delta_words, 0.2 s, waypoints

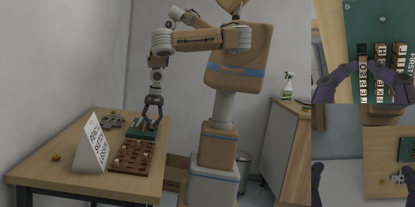R 73 135 1584, 0 100 0, -16 0 -99, 126, tips 0 -74 146, 0 74 147. L 23 390 1227, 0 100 0, -100 0 9, 9, tips 0 13 146, 0 -12 147. Base. Camera 443, 2 23 97, 99 -11 0

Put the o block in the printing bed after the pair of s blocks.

R right 0 L right 2 down 6 tipaway 0 close 9t500496499i500507497 B500500500
